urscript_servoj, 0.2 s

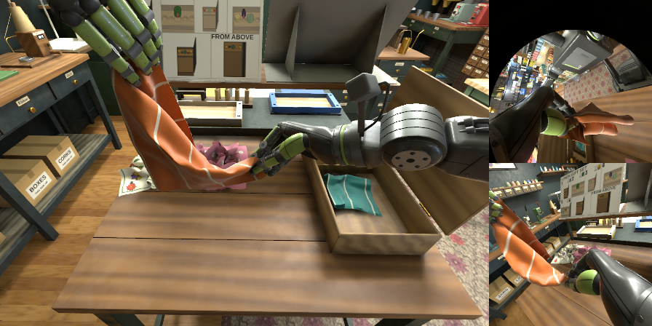R joints 108 57 -97 127 86 -29 84, 405 -7 281, -18 78 -60, 97 25 3, 0, tips 12 44 125, 21 51 126, 2 52 127, -13 47 122, -28 49 109. L joints 120 37 -78 71 150 -108 -95, 405 153 440, 22 -37 -90, 86 51 0, 0, tips 16 -39 125, 21 -52 126, 2 -47 125, -13 -47 121, -28 -49 109. Torso joints 356. Base. Head 0 40. Camera 108 14 538, 76 -1 -65, 0 -100 1
servoj([1.8793, 0.9940, -1.6853, 2.2237, 1.4931, -0.5077, 1.4609]) # right
rq_move(255) # right
set_thumb([0.012, 0.044, 0.125]) # right
set_index([0.021, 0.051, 0.126]) # right
set_middle([0.002, 0.052, 0.127]) # right
set_ring([-0.013, 0.047, 0.122]) # right
set_little([-0.028, 0.049, 0.109]) # right
servoj([2.0904, 0.6488, -1.3572, 1.2457, 2.6265, -1.8818, -1.6584]) # left
rq_move(255) # left
set_thumb([0.016, -0.039, 0.125]) # left
set_index([0.021, -0.052, 0.126]) # left
set_middle([0.002, -0.047, 0.125]) # left
set_ring([-0.013, -0.047, 0.121]) # left
set_little([-0.028, -0.049, 0.109]) # left
set_torso([0.356])
set_base([0.000, 0.000, 0.0000])
set_head([-0.0007, 0.6994])

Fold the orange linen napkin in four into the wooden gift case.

servoj([1.9681, 0.9615, -1.6408, 2.1582, 1.6418, -0.6484, 1.2620]) # right
set_thumb([0.019, 0.077, 0.110]) # right
set_index([0.019, 0.031, 0.117]) # right
set_middle([0.005, 0.041, 0.121]) # right
servoj([2.0898, 0.6650, -1.3651, 1.2465, 2.6256, -1.8580, -1.6040]) # left
set_thumb([0.019, -0.072, 0.109]) # left
set_index([0.019, -0.032, 0.117]) # left
set_middle([0.005, -0.039, 0.121]) # left
set_base([0.000, 0.000, 0.0001])
